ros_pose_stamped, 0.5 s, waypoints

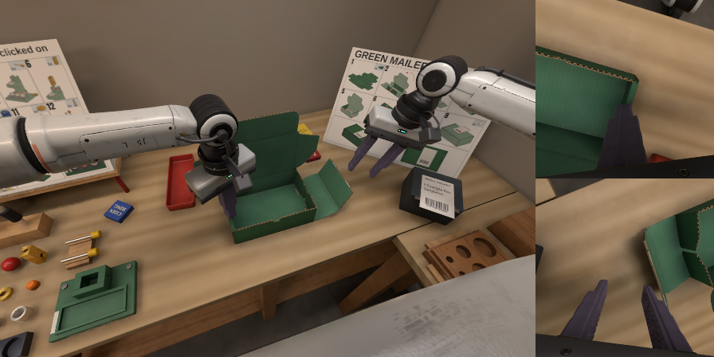R 454 -377 103, 10 18 -98, 48 85 21, 49. L 439 -18 82, 0 3 -100, -43 90 3, 0. Base. Head -17 51. Camera 140 -22 553, 61 -18 -77, -29 -96 0
right_pose: {position: {x: 0.4541, y: -0.3774, z: 0.1030}, orientation: {x: 0.252, y: 0.962, z: 0.102, w: 0.027}}
right_gripper: {position: 0.0489}
left_pose: {position: {x: 0.4389, y: -0.0179, z: 0.0823}, orientation: {x: -0.222, y: 0.975, z: 0.014, w: 0.003}}
left_gripper: {position: 0.0000}
base: {forward: 0.0000, left: 0.0000, turn_left: 0.000}
head: {pan: -0.293, tilt: 0.886}

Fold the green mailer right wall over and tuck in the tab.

right_pose: {position: {x: 0.4761, y: -0.3736, z: 0.0680}, orientation: {x: 0.207, y: 0.969, z: 0.129, w: 0.027}}
left_pose: {position: {x: 0.4408, y: -0.0185, z: 0.0703}, orientation: {x: -0.219, y: 0.976, z: 0.014, w: 0.002}}
head: {pan: -0.294, tilt: 0.886}
